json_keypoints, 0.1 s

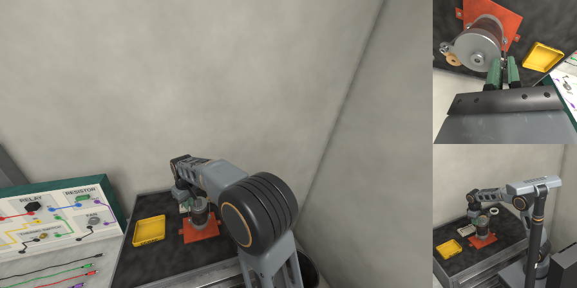R 469 153 180, 0 0 -100, -52 85 0, 13. Base. Camera 29 143 673, 86 -23 -46, -25 -97 0
{"arm": {"points": [469.9, 153.2, 299.8, 478.1, 139.2, 179.7, 460.7, 167.4, 179.8]}, "base": [0.0, 0.0, 0.000]}

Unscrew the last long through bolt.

{"arm": {"points": [469.9, 152.7, 299.9, 470.3, 136.4, 179.9, 468.4, 169.4, 179.9]}}
